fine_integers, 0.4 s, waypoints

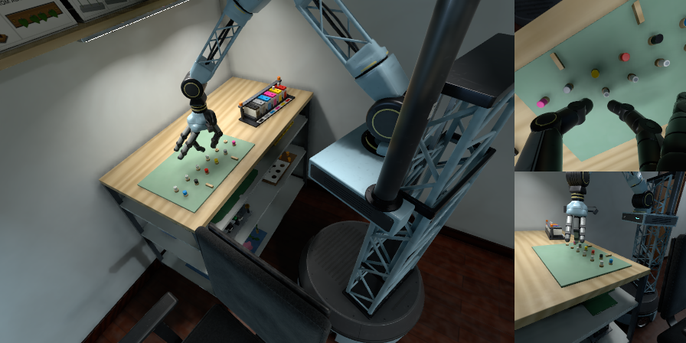R 640 361 898, 1 6 -100, 18 98 6, 24, tips 0 -25 176, 30 125 157, 0 23 178, -30 125 157. Base. Camera -237 684 1606, 60 -38 -70, -61 -79 -9
64026,36118,89797,2759,31225,899,2427,0,-2478,17593,3034,12461,15712,0,2279,17840,-3034,12457,15670,0,0,0

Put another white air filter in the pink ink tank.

63646,37658,88017,1698,31303,981,2465,0,-2463,17597,3034,12452,15721,0,2352,17834,-3034,12386,15752,29,0,6
